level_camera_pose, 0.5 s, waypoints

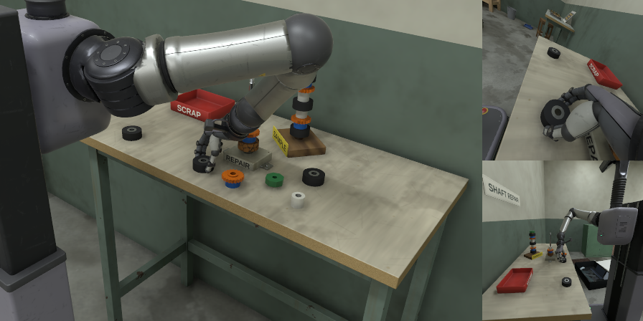R -60 581 1037, -32 94 -13, -38 0 92, 44, tips 13 9 105, 20 66 105, 5 66 105, -8 36 47. Base. Camera 1396, 2 48 87, 100 -4 0
R485645509468594487462500592044t500500500i500500500m500500500r500500500 B500500500

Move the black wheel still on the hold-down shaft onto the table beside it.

R485634509468594487462500592060t500494500i500509500m500510500r500499505
